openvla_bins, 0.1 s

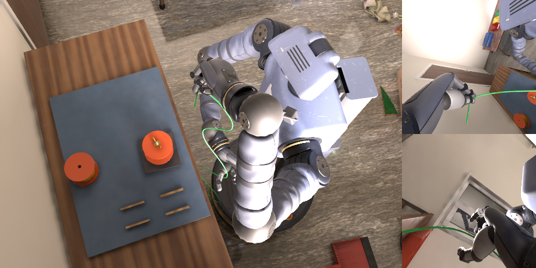R 104 188 1414, -19 94 -30, 98 17 -10, 45, tips 15 5 122, 15 87 122, 6 44 75, -10 40 66, -21 39 60. L -1 -95 894, -57 19 80, 2 98 -22, 0, tips 16 -44 125, 24 -52 126, 7 -48 126, -10 -43 56, -22 -42 51. Base. Camera 2355, 1 -36 -93

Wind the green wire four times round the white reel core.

128 128 128 128 128 128 105 128 128 128 128 127 127 128 128 128 128 128 128 128 128 128 128 128 128 128 128 128 0 128 128 128 128 128 128 128 128 128 128 128 128 128 128 128 128 128 128
